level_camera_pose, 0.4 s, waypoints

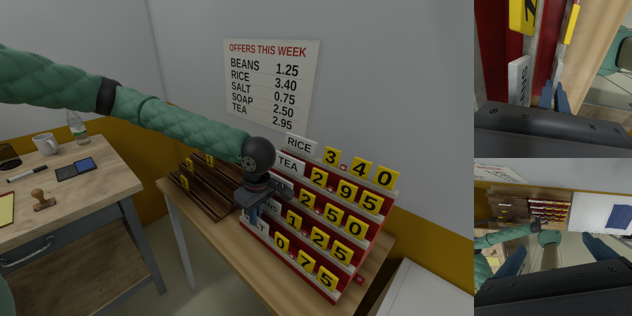R 211 -204 403, 0 100 0, 86 0 -51, 110. L 38 461 416, 0 100 0, -75 0 -66, 7. Camera 474, -1 53 85, 100 3 0
R553449351500600500586500449110 L509615354500600500425500434007

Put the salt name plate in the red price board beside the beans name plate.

L509616354500600500425500433022
